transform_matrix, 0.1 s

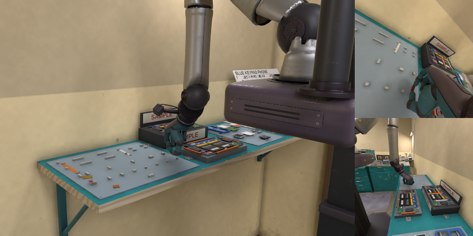R 462 -1 20, 0 0 -100, 94 -33 0, 8, tips 18 30 107, 18 63 108, 7 44 64, -10 41 58, -22 41 52. Base. Camera -255 677 355, 70 -68 -21, -69 -72 3
matrix: 0.335 0.942 0.001 0.462 0.942 -0.335 -0.003 -0.001 -0.003 0.002 -1.000 0.020; gripper: 0.008; thumb: 0.018 0.030 0.107; index: 0.018 0.063 0.108; middle: 0.007 0.044 0.064; ring: -0.010 0.041 0.058; little: -0.022 0.041 0.052
base: 0.000 0.000 0.000

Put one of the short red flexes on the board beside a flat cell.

matrix: 0.226 0.974 0.000 0.467 0.974 -0.226 -0.004 -0.050 -0.004 0.001 -1.000 0.027; gripper: 0.000; thumb: 0.018 0.033 0.105; index: 0.018 0.059 0.106; ring: -0.011 0.042 0.057; little: -0.021 0.040 0.053
